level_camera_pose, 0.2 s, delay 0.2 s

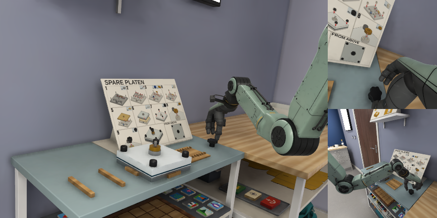R 250 316 1174, -1 100 3, -19 -4 98, 56, tips 20 19 149, 30 93 150, 8 94 150, -13 48 80. Base. Camera 377, 2 19 98, 100 -9 0
R562579544499600503481496598056t500500500i500500500m500500500r500500500 B500500500

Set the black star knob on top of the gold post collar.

R562581544499600504481496598056
